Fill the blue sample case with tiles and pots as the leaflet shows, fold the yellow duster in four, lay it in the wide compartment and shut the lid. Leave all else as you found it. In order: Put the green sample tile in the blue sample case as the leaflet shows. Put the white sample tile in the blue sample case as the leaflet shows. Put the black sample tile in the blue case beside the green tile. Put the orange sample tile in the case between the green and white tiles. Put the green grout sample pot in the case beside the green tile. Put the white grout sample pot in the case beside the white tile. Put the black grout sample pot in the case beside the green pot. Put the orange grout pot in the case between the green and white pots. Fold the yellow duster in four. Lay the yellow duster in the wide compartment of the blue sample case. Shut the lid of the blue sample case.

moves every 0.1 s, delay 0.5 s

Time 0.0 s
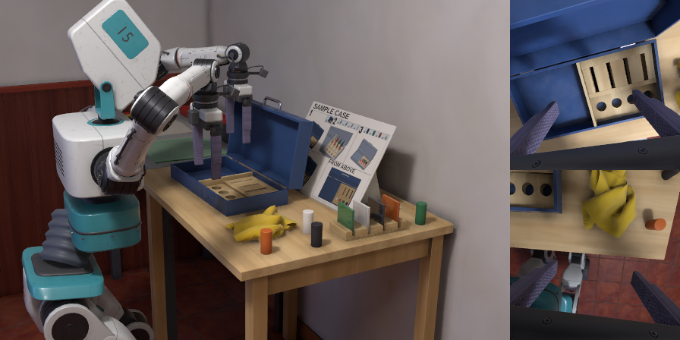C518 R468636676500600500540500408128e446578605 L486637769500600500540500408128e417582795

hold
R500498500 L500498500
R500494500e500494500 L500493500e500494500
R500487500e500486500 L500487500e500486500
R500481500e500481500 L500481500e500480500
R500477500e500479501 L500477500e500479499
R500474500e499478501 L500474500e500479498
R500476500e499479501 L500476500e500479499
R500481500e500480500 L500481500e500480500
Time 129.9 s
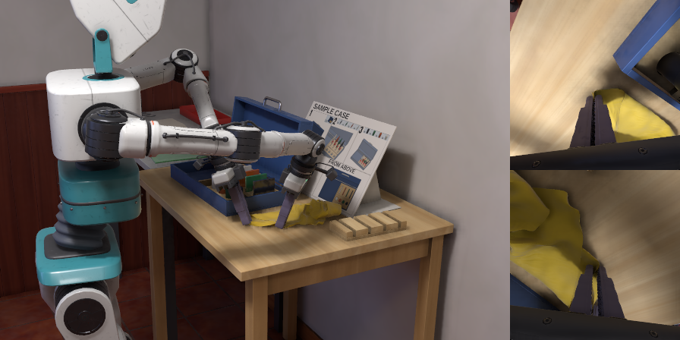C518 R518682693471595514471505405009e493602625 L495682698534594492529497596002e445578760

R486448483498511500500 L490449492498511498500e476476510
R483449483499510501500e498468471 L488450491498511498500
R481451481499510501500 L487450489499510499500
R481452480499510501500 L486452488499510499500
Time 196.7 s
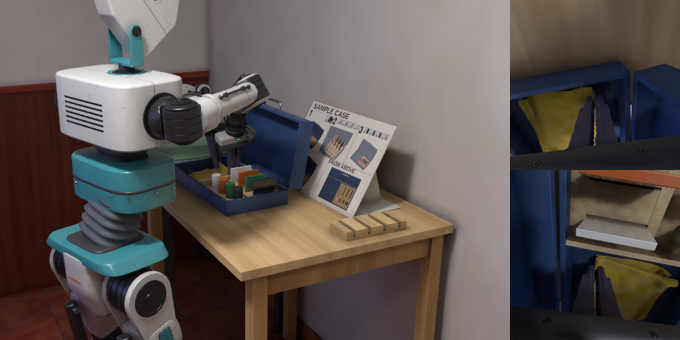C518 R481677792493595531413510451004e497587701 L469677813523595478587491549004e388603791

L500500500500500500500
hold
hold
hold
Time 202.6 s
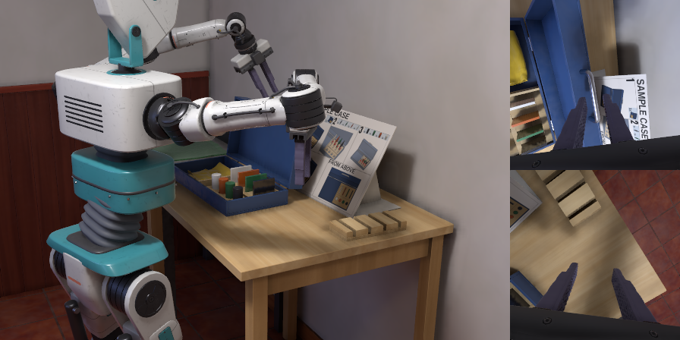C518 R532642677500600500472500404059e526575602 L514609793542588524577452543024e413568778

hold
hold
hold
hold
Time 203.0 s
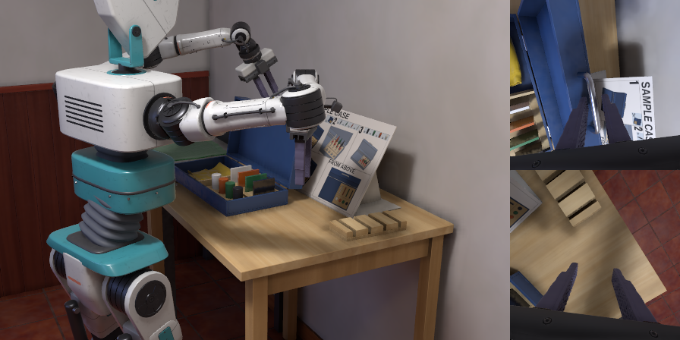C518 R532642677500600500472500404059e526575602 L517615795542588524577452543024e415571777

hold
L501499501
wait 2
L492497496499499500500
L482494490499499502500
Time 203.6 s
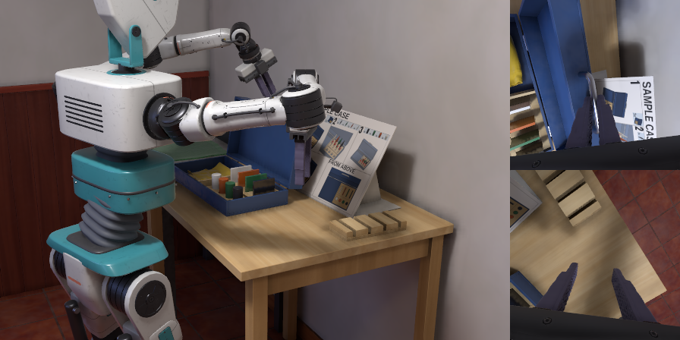C518 R532642677500600500472500404059e526575602 L516615795542588523577452543009e415571777

L467493482498500504500
L456495475497500505500
L450499472496500505500
L449505472495500506500
L450512472496500507500
L451517473496500507500
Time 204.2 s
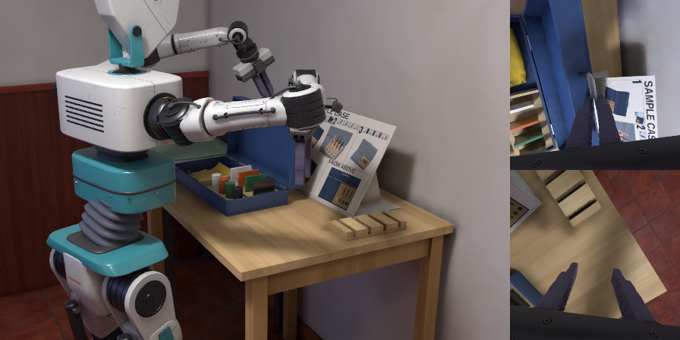C518 R532642677500600500472500404059e526575602 L513614793541588523577453543010e412570779

L453523474496500507500
L455528475496500507500e478505507
L457533476496500508500
R500500500 L460537478496501507500
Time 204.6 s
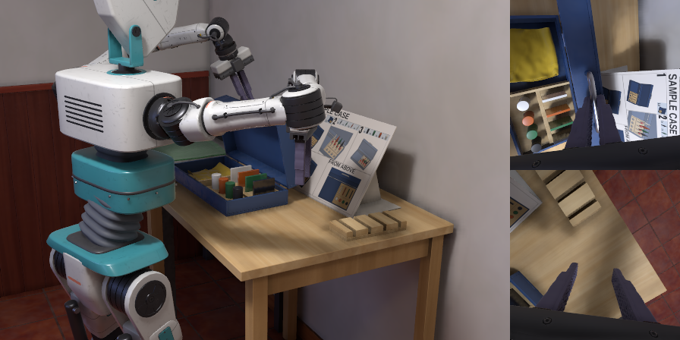C518 R532642677500600500472500404059e526575602 L493613782536591520580459545010e398567786

L464542480497501507500
L468544482497501506500
L473547485498501505500
L477549487
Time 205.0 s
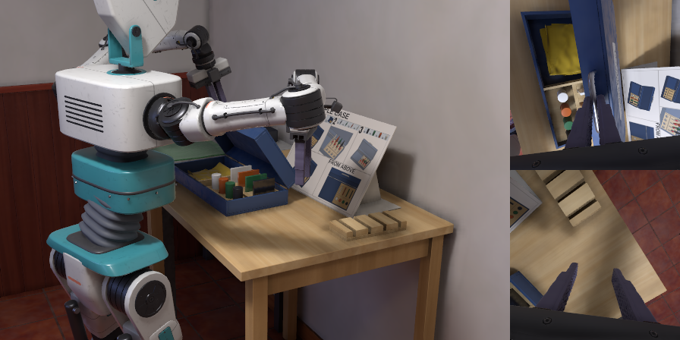C518 R532642677500600500472500404059e526575602 L473622770528595515582468547010e386569790

L483548490
L487543493e497517502
L493532496
L496522498
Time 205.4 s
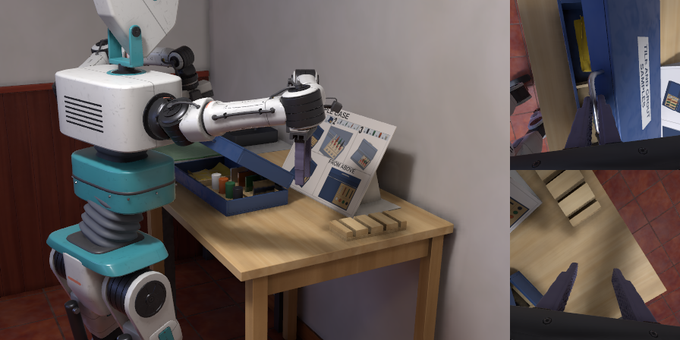C518 R532642677500600500472500404059e526575602 L457639761520597511584477549010e379576793

L497516499
L498513499500501501500
L499508499
hold
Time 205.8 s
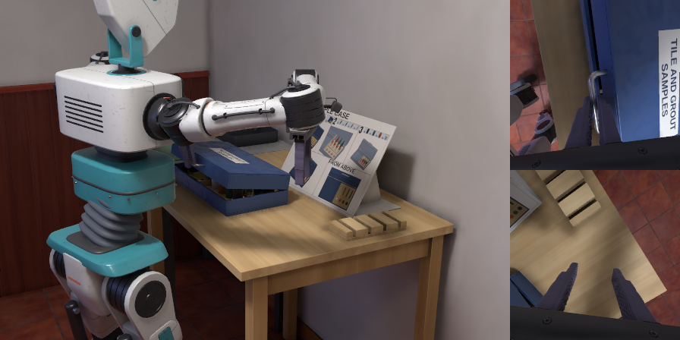C518 R532642677500600500472500404059e526575602 L449660757519598510585479549010e376585794

hold
L500501500500501501510
L500501500500501501508
hold
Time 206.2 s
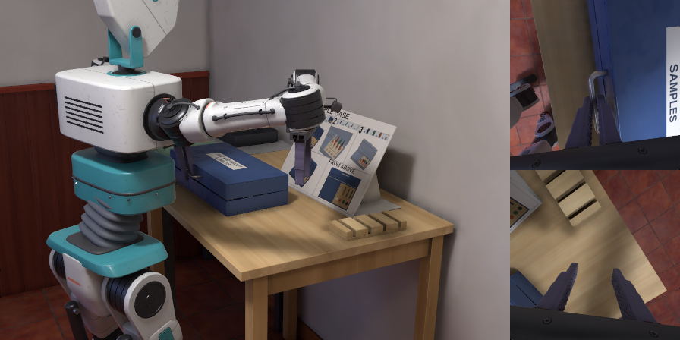C518 R532642677500600500472500404059e526576602 L447668756518598510585480549010e376589794

hold
hold
hold
L499495500
L497486499
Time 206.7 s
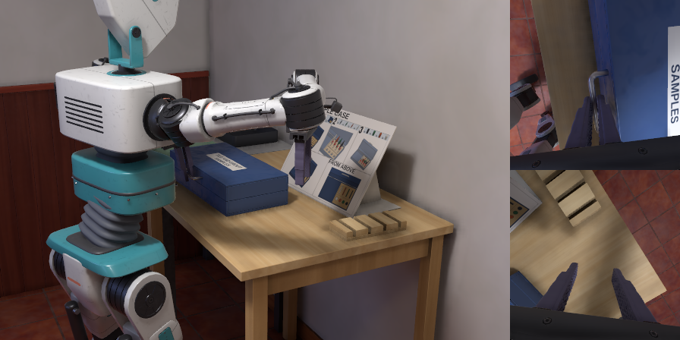C518 R532642677500600500472500404059e526575602 L447668756517598509585480549010e376590794

L496476498500500500540
L495468497500500500540
L496461498500500500540
L498455498500500500540
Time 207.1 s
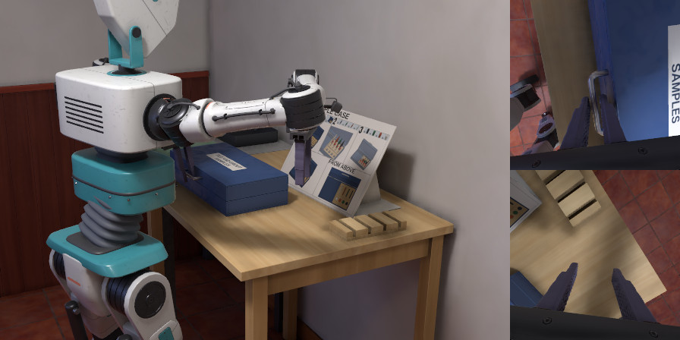C518 R532642677500600500472500404059e526576602 L447668756517598509585481548018e377590794

L499451499500500500540e497473496
L500450500500500500525e497472495
L500457500
L500468500
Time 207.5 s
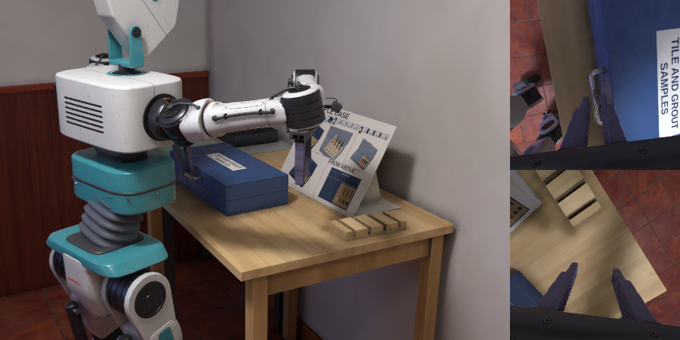C518 R532642677500600500472500404059e526575602 L446659755517598510585480548018e375585794

L500481500
L501492500
hold
hold
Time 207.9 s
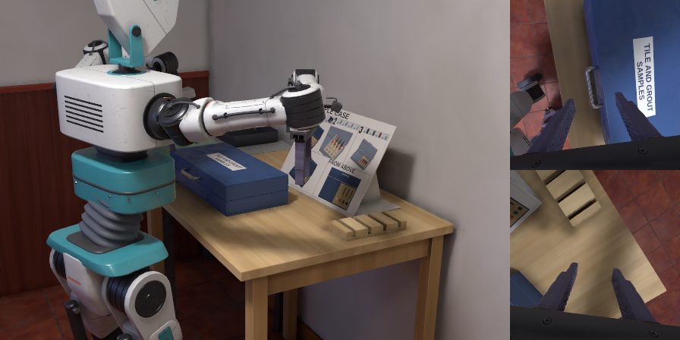C518 R532642677500600500472500404059e526575602 L445638755518598510585480548070e373574793

hold
hold
hold
hold
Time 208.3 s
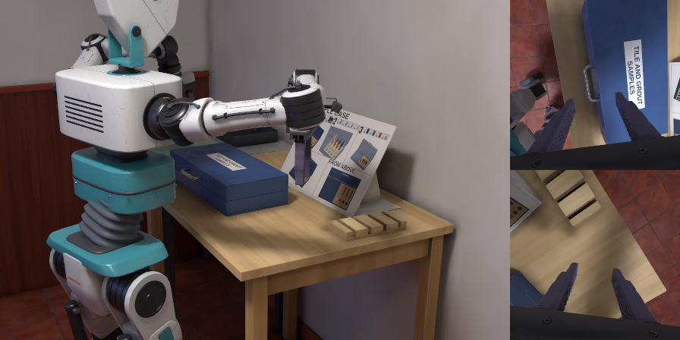C518 R532642677500600500472500404059e526575602 L445628754518598509585480548070e372570792

hold
hold
hold
hold
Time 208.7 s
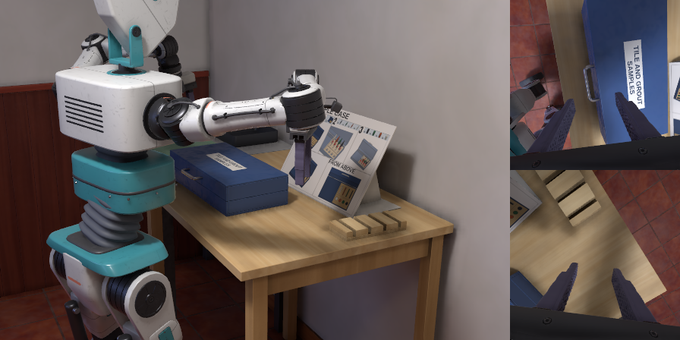C518 R532642677500600500472500404059e526575602 L445629755518598510585480548070e373570792

hold
hold
hold
hold
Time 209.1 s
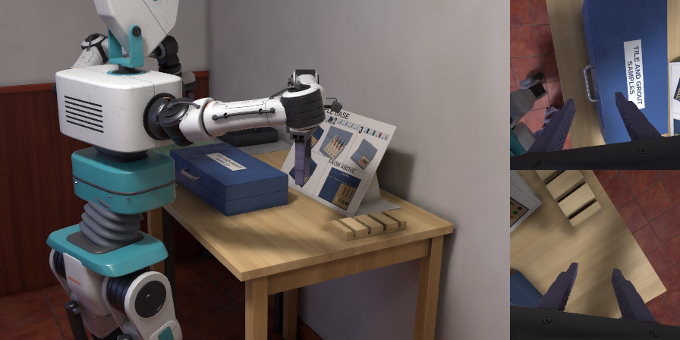C518 R532642677500600500472500404059e526575602 L445629755518598510585480548070e373570792

done
